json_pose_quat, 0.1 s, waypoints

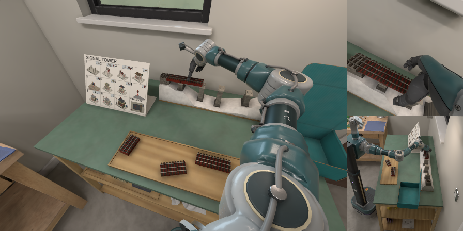R 585 -613 200, 27 11 -96, 54 -84 6, 84, tips 15 -3 124, 24 96 126, 7 96 125, -10 41 66, -22 39 59. Base. Head -42 46. Camera 112 -61 609, 52 -46 -72, -67 -74 0
{"arm": {"position": [0.585, -0.613, 0.200], "rotation": [0.012, -0.947, -0.284, -0.148], "gripper": 0.084, "thumb": [0.015, -0.003, 0.124], "index": [0.024, 0.096, 0.126], "middle": [0.007, 0.096, 0.125], "ring": [-0.010, 0.041, 0.066], "little": [-0.022, 0.039, 0.059]}, "base": [0.000, 0.000, 0.000], "head": [-0.733, 0.801]}

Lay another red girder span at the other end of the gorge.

{"arm": {"position": [0.604, -0.520, 0.222], "rotation": [0.008, -0.911, -0.405, -0.075], "middle": [0.007, 0.097, 0.125], "ring": [-0.010, 0.041, 0.065], "little": [-0.021, 0.039, 0.059]}, "head": [-0.723, 0.799]}
